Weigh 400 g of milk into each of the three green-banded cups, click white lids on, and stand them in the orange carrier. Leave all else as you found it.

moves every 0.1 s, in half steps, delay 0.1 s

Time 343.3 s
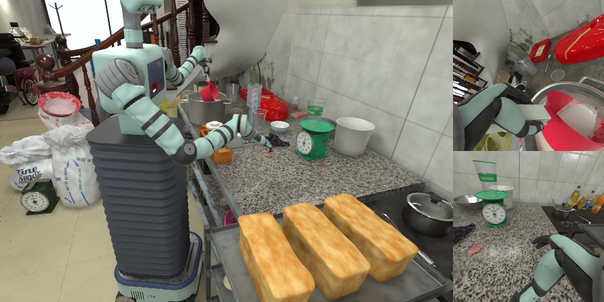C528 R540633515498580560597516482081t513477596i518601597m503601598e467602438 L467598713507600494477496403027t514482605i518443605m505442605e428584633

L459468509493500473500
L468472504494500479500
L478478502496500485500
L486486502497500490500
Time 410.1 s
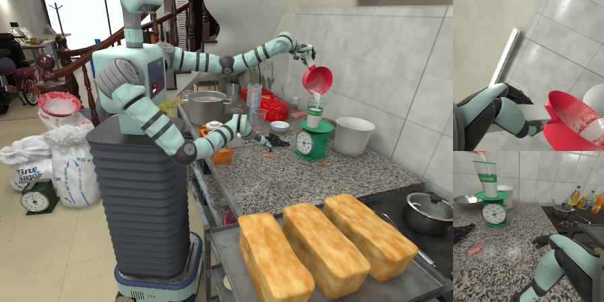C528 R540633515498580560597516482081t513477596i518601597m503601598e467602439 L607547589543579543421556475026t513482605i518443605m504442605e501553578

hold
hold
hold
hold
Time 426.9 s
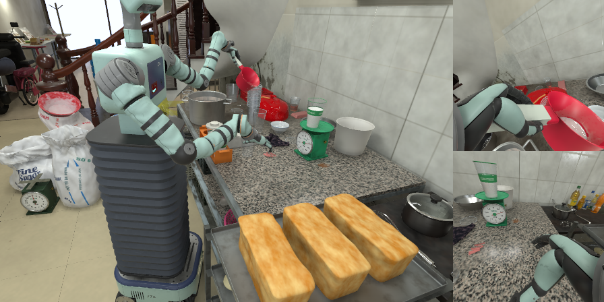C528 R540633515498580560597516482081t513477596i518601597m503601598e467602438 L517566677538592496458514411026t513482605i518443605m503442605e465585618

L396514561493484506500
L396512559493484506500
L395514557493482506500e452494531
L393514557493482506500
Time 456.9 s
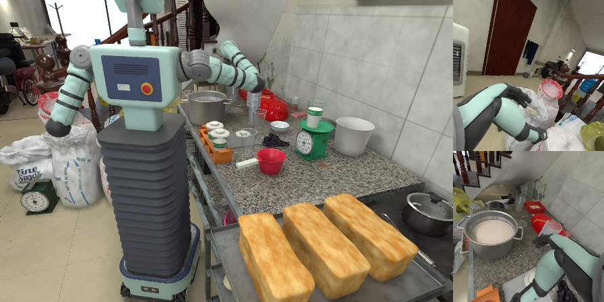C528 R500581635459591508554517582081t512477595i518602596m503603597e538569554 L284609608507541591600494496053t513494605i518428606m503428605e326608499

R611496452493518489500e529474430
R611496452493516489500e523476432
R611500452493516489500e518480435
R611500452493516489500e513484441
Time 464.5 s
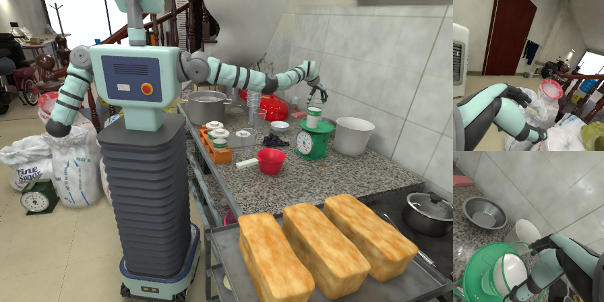C528 R624599584500600501595500531081t512488602i518588604m503581606e547563528 L284608608507541591600494496053t513494605i518428606m503428605e326608499

hold
hold
R498500501
hold
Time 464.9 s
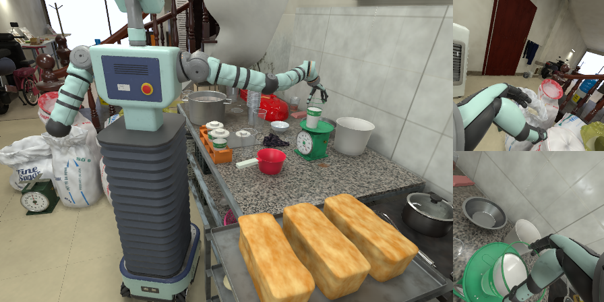C528 R624599584500600501595500531081t512487602i518588605m503581606e547563528 L284608608507541591600494496053t513494605i518428606m503428605e326608499

hold
hold
hold
hold
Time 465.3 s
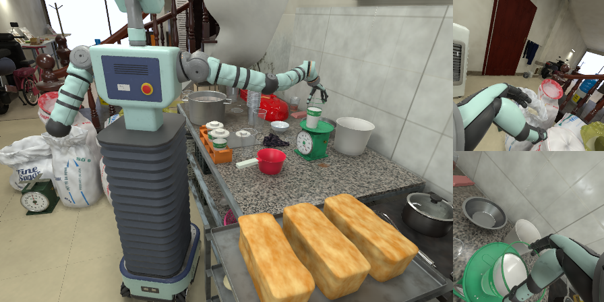C528 R624599584500600501595500531081t513487602i518588605m503581606e547563528 L284608608507541591600494496053t513494605i518428606m503428605e326608499

hold
hold
hold
hold
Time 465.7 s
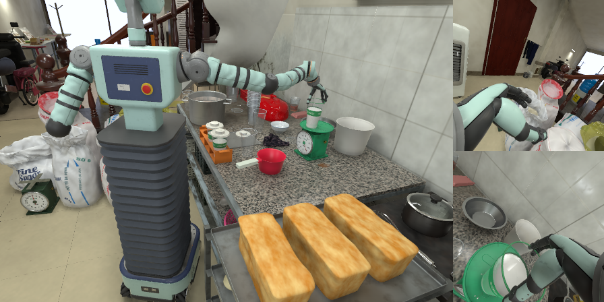C528 R624599584500600501595500531081t513487602i518588605m503581606e547563528 L284608608507541591600494496053t513494605i518428606m503428605e326608499

R498484501
R498468499500502500500
R494452493500504500500t501517504i500491502m499498500
R487442483499508498500
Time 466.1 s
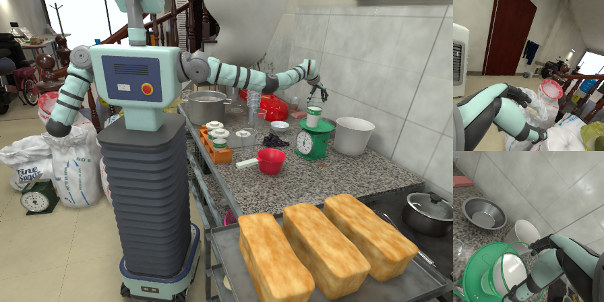C528 R624596584500600500595500531081t513487602i518588605m503581606e547562528 L284608608507541591600494496053t513494605i518428606m503428605e326608499

R475446467499516498500
R468462451500522500500
R462484436500528500500t499521505i500487503m501491500
R458504428500532500500
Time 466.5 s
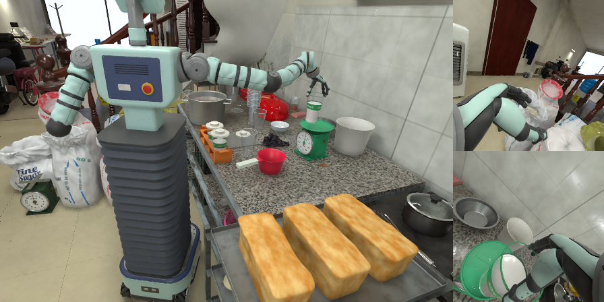C528 R620587577501600500598499520081t514489603i518586605m502582606e548559518 L284608608507541591600494496053t513494605i518428606m503428605e326608499

R461524430499532502500
R466536435499528502500
R472550441499526502500
R478562448498524501500
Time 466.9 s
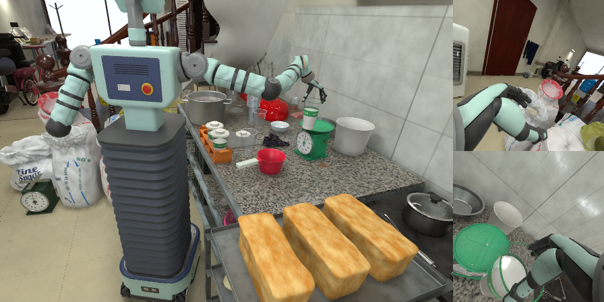C528 R612592562501600501600499497081t512488603i519585606m503581607e545564503 L284608608507541591600494496053t513494605i518428606m503428605e326608499

R481572453498520501500
R484576455501518502500
R486576456501518502500t500521504i499489502m500493499
R486576456498518501500
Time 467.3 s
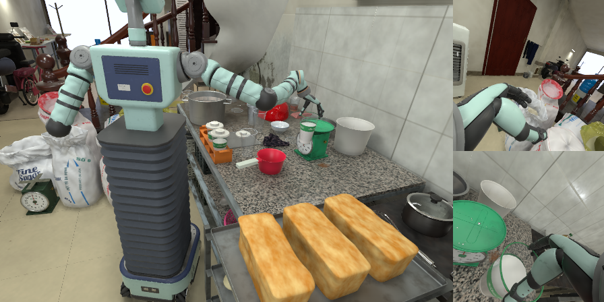C528 R608609550500600500598500481081t512488603i519585606m503581607e540572495 L284608608507541591600494496053t513494605i518428606m503428605e326608499

R486576456498518501500
R485574459500518500500
R487568466500516500500
R491560473500510500500
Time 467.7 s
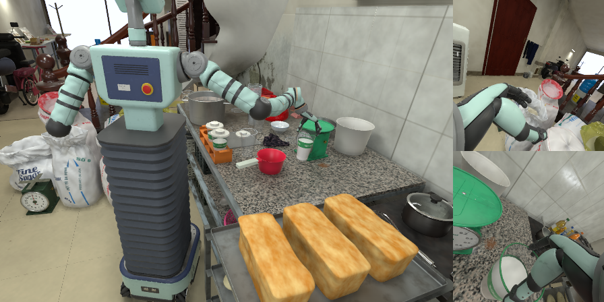C528 R606627540500600500595500467081t512488603i518584606m503580606e535580491 L284608608507541591600494496053t513494605i518428606m503428605e326608499

R494546487500506500500
R497528497
R496512501
hold
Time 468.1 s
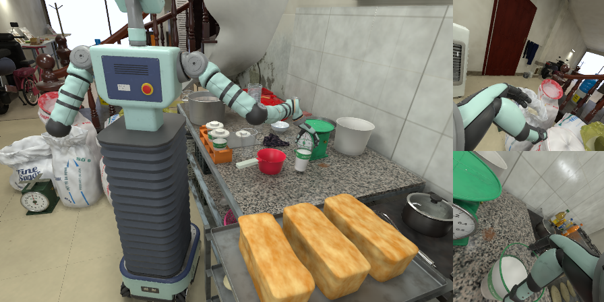C528 R605639537500600500593500462081t512488603i518584606m503580606e532585491 L284608607507541591600494496053t513494605i518428606m503428605e326608499

hold
hold
Ri499491502
hold
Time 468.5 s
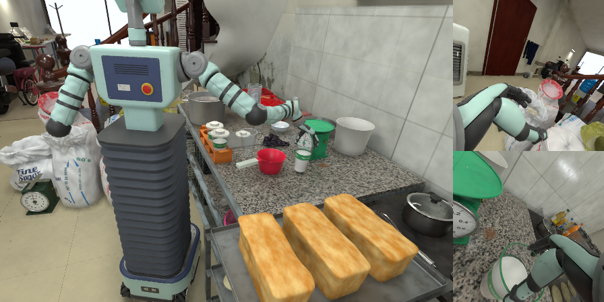C528 R605639537500600500593500462081t512488603i518584606m503580606e532585492 L284608608507541591600494496053t513494605i518428606m503428605e326608499

hold
R498504501
R498514501
R498516501
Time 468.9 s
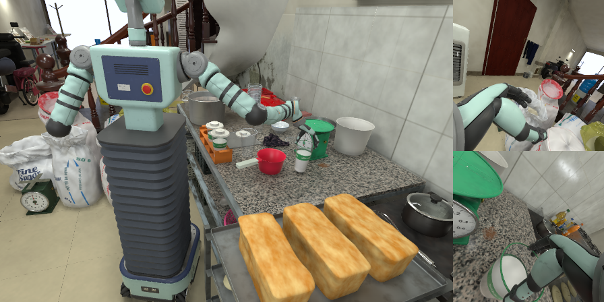C528 R605640537500600500593500462081t512489603i518584606m503580606e532585492 L284608608507541591600494496053t513494605i518428606m503428605e326608499

R497512503
R496506501
hold
hold
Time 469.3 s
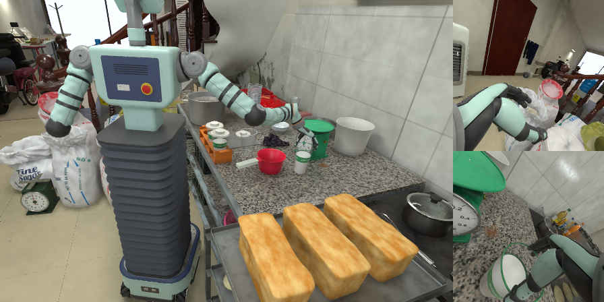C528 R605643537501600500593499462081t512489603i518584606m503580606e531586493 L284609607507541591600493496053t513494605i518428606m503428605e326608499

hold
R501508502t501510503i500496501m500497500
Rt501500500i500501500m500500501
Rt500499500m500501500
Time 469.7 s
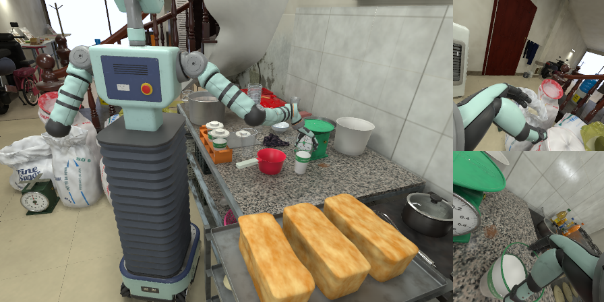C528 R605643537501600500593499462081t512488603i518584606m503580606e531587493 L284609607507541591600493496053t513494605i518428606m503428605e326608499

R500506500t500500499i500502499m500502500
Rt500499499i500502499m500502499
Rt501500500i500503499m500503500
R500504500498500501500t501496498i500511495m500513497
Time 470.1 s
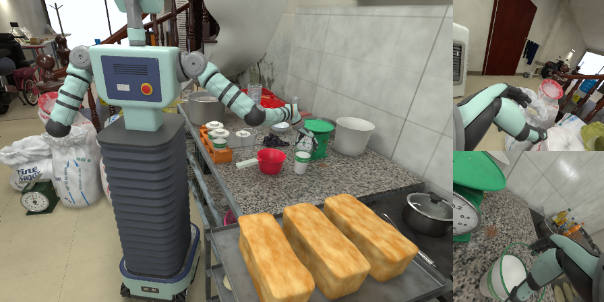C528 R605643537500600500593500462081t511481599i517586605m503582606e531587493 L284609608507541591600493496053t513494605i518428606m503428605e326608499

Rt505491494i501517489m500518493
Rt501491493i500514491m501516493
R499498502t503494494i500507495
Rt503500500
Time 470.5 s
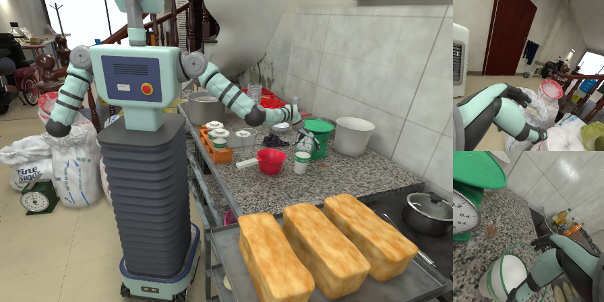C528 R605644536500600499593500462081t514474595i518599598m503598600e531587493 L284608608507541591600494496053t513494605i518428606m503428605e326608499

Rt500503502
Rt497505503
Rt497503501
Rt499502501
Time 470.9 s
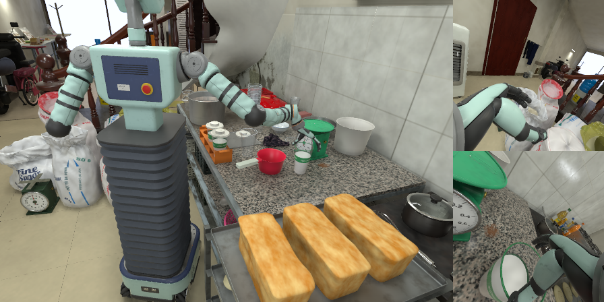C528 R605644537500600499593500462081t514475595i518601597m504601599e531587493 L284608608507541591600494496053t513494605i518428606m503428605e326608499

hold
hold
hold
hold
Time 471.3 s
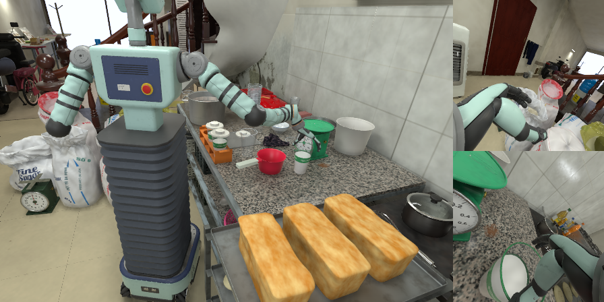C528 R605644537500600499593500462081t513477596i518601597m504601599e531587493 L284608608507541591600494496053t513494605i518428606m503428605e326608499

hold
hold
hold
hold
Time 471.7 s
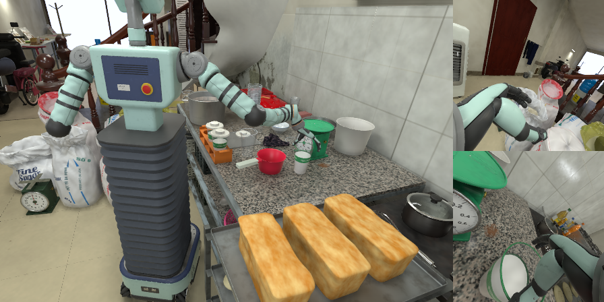C528 R605644537500600499593500462081t513477596i518601597m504601599e531587493 L284608608507541591600494496053t513494605i518428606m503428605e326608499

hold
R499488502
R501474502500498500500
R501464502
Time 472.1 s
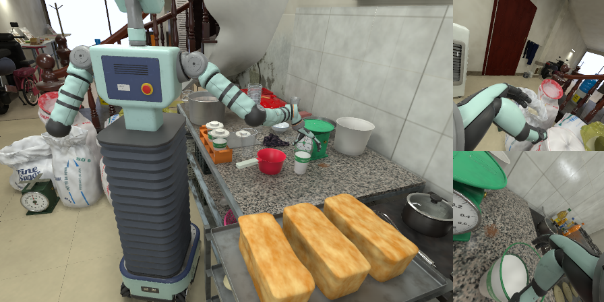C528 R605644537500600499593500462081t513477596i518601597m504601599e531587493 L284608608507541591600494496053t513494605i518428606m503428605e326608499

R501462502501500502500
R501472502
hold
hold
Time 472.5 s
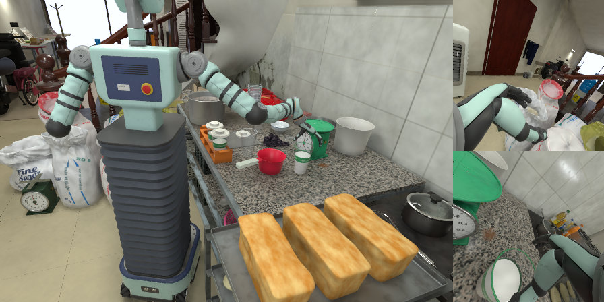C528 R605637537499600500593501463081t513477596i518601597m504601599e532584492 L284608607507541591600494496053t513494605i518428606m503428605e326608499

hold
hold
R498496501
hold
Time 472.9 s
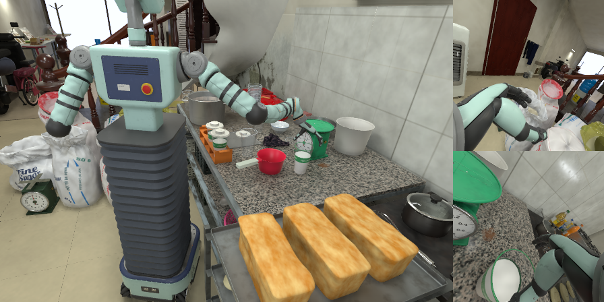C528 R605637537499600500593501463081t513477596i518601597m504601599e532584492 L284608608507541591600494496053t513494605i518428606m503428605e326608499

hold
R486498526500492500500t500502501i500496503m500497502
R473498553500482500500t500508505i500490506m500491505e502502508
R459500579500474500500t500511507i500486508m500488507e504504515
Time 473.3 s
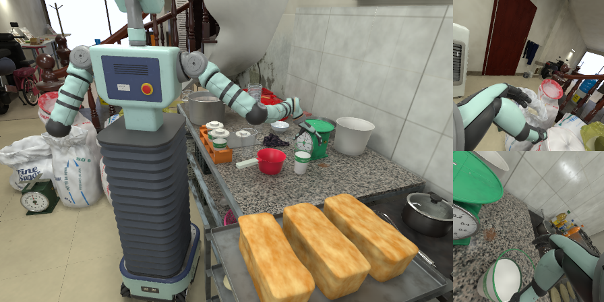C528 R604637539499600500594501465081t513478596i518601597m504601599e532585492 L284608607507541591600494496053t513494605i518428606m503428605e326608499

R450502598500468500500t500510506i500485506m500488505e505510526
R443502606500466500500t500507503i500487503m500488502
R441502611500464500500t500509502i500491501m500489500
R440506609500464500500t500511502m500495500
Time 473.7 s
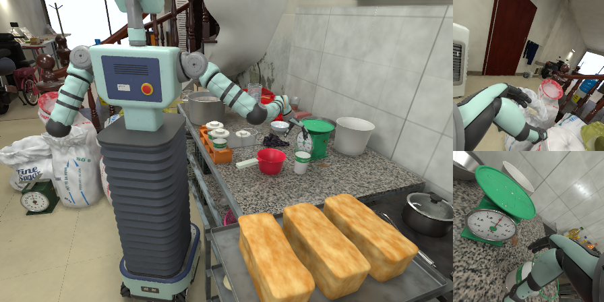C528 R594638559500600499599500487081t513488603i518584605m504587605e533587497 L284608608507541591600494496053t513494605i518428606m503428605e326608499

R440508607502464501500t500503501i500499500m500500501
R439510605502464501500t500503501i500496501m500499500
R437512604501464502500t500495499i500499500m500498500
R434514602500464500500t500502500i500501500e498512556
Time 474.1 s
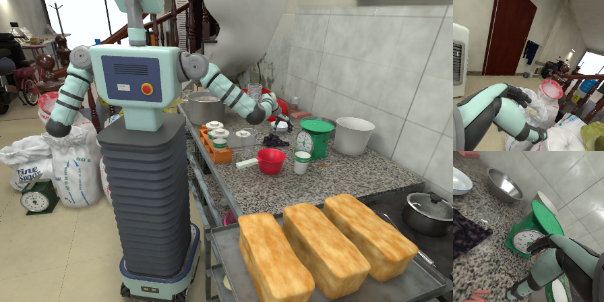C528 R580640582500600499599500515073t513495605i518579605m504582606e533591508 L284608608507541591600494496053t513494605i518428606m503428605e326608499

R432516603502464499500t500504501i500499500
R434518600502464501500t500513502i500493501m500497500
R433520599502464501500t500503500i500501500m500499500
R431522599500466500500t500504500i500498500m500498500
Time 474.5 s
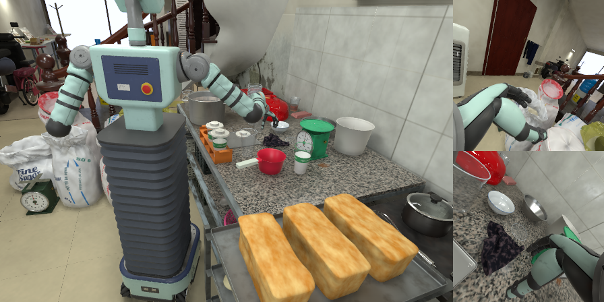C528 R565645605500600499591500541066t513499606i518577606m504580605e532594522 L284609608507541591600494496053t513494605i518428606m503428605e326608499

R431524597500466500500t500494498i500505499m500501500
R428526596502464501500t500498500i500501500m500499500
R428528594502464501500t500498499i500503499m500501500
R429528591502466501500i500501500
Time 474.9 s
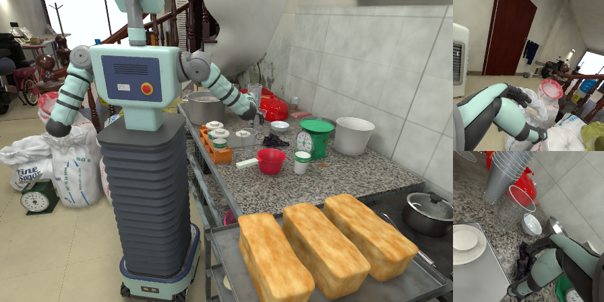C528 R550650627501600499577500564066t513499605i518578606m504579605e527598538 L284609608507541591600494496053t513494605i518428606m503428605e326608499

R433526584502468499500
R447520566502474499500
R465514547502482501500
R481506524
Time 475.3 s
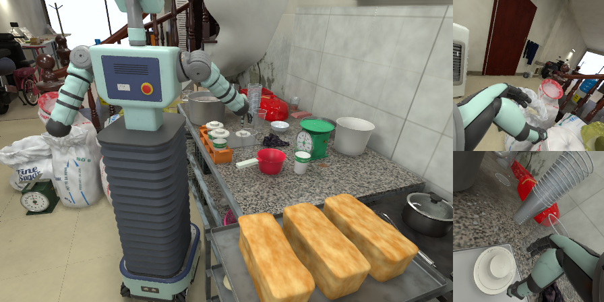C528 R536657645501600499560500580067t513500604i518579606m504579605e519598553 L284609608507542591600494496053t513494605i518428606m503428605e326608499

R493500504500498500500
R499496498
R501496498
hold
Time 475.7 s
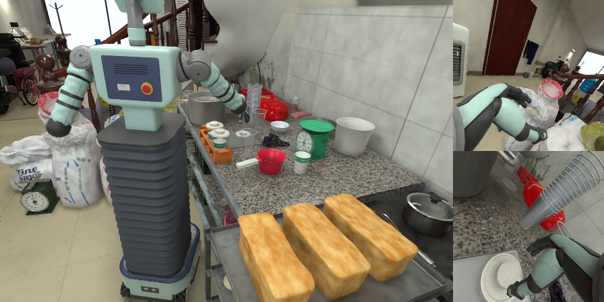C528 R533658648501600499556500583067t513500604i518579606m504579605e517597556 L284609608507541591600494496053t513494605i518428606m503428605e326608499

hold
hold
hold
R501498498
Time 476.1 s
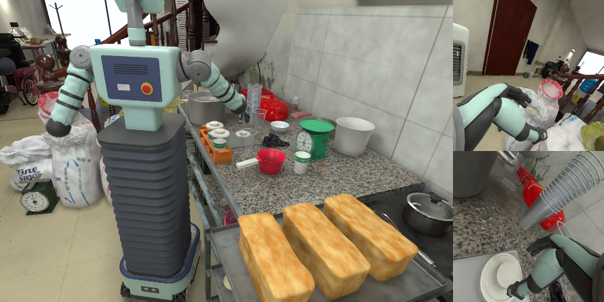C528 R533658648501600500556500583067t513500604i518579606m504579605e517597556 L284609608507541591600494496053t513494605i518428606m503428605e326608499

hold
R501498498
hold
hold
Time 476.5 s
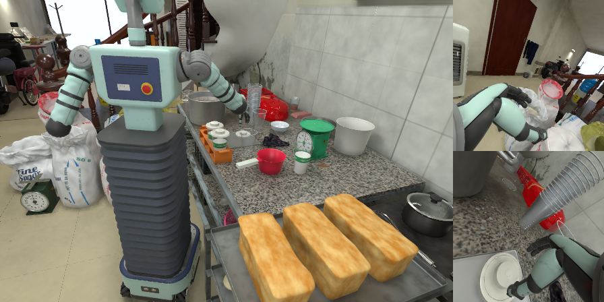C528 R534658648501600500556500583067t513500604i518579606m504579605e518597556 L284609608507541591600494496053t513494605i518428606m503428605e326608499

R499520496
R497542495
R497546497501500502500
R498542499
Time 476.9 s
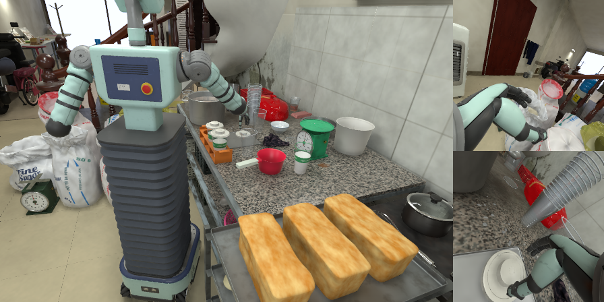C528 R533663647501600499556500583067t513500604i518579606m504579605e516598557 L284609608507541591600494496053t513494605i518428606m503428605e326608499

R499540498
R499536498
R501520498
R499504498
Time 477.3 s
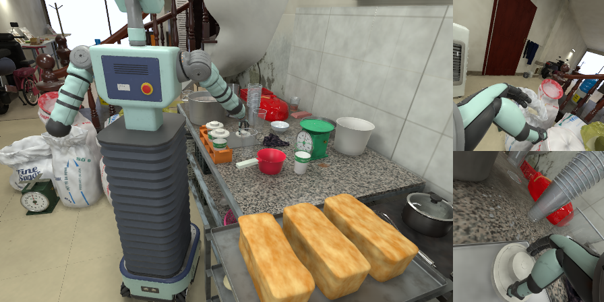C528 R533673647499600499556501583067t513500604i518579606m504579605e512599560 L284609608507541591600494496053t513494605i518428606m503428605e326608499

hold
hold
Rt500504500i500498500m500497500
Rt500509500i500493500m500491500
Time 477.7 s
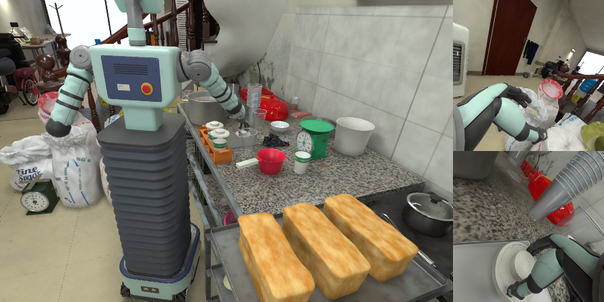C528 R533673647500600500556500583067t513500604i518579606m504580605e511599561 L284609608507541591600493496053t513494605i518428606m503428605e326608499

Rt500513500i500489500m500488500
Rt500512500i500489500m500488500
Rt500499500i500489500m500488500
Rt500505500i500498500m500499500
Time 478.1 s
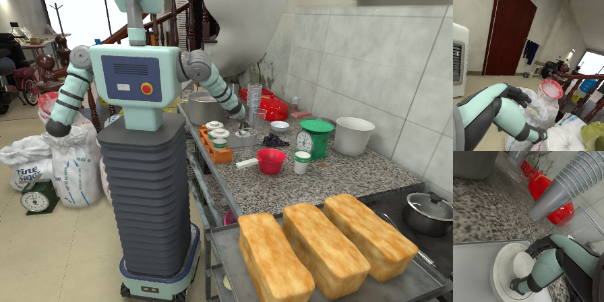C528 R533673647500600500556500583048t513509604i518569606m504570605e511599561 L284609608507541591600493496053t513494605i518428606m503428605e326608499

Rt501521497i500490499m500497499
Rt503537491i500484496m500495498
Rt503538489i499479495m500491498
Rt504537487i499474493m500485496
